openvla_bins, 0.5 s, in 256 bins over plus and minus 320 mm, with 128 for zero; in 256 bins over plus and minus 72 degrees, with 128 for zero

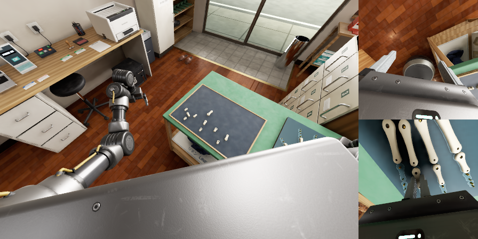R 759 186 613, 0 51 86, -60 -69 41, 10. L -263 -89 741, 0 51 86, 98 -17 10, 110. Base. Camera 663, 0 -51 -86

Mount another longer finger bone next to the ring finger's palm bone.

128 130 132 128 128 128 0 128 128 128 128 128 128 255 128 128 128
